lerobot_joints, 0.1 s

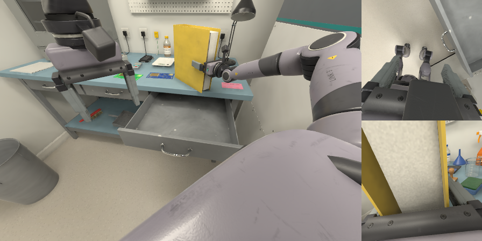R joints -58 119 26 74 -63 -28 1, 654 -544 1028, 100 -4 -1, -4 -100 -2, 94. L joints 120 -2 -91 71 -61 98 -106, 401 -46 1082, 0 0 -100, 0 -100 0, 94. Torso joints 313. Camera 127 -47 1243, 61 -42 -67, -56 -83 0
{"right_j1.pos": -58.3, "right_j2.pos": 119.3, "right_j3.pos": 25.7, "right_j4.pos": 74.0, "right_j5.pos": -62.7, "right_j6.pos": -28.0, "right_j7.pos": 1.1, "right_grip.pos": 100, "left_j1.pos": 120.0, "left_j2.pos": -1.8, "left_j3.pos": -90.9, "left_j4.pos": 70.7, "left_j5.pos": -60.9, "left_j6.pos": 97.9, "left_j7.pos": -105.6, "left_grip.pos": 100, "t1.pos": 313.0}

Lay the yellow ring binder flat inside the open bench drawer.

{"right_j1.pos": -58.3, "right_j2.pos": 119.3, "right_j3.pos": 25.7, "right_j4.pos": 73.9, "right_j5.pos": -62.8, "right_j6.pos": -28.0, "right_j7.pos": 1.2, "right_grip.pos": 57, "left_j1.pos": 120.0, "left_j2.pos": -1.8, "left_j3.pos": -90.9, "left_j4.pos": 70.6, "left_j5.pos": -60.9, "left_j6.pos": 97.9, "left_j7.pos": -105.7, "left_grip.pos": 100, "t1.pos": 313.0}
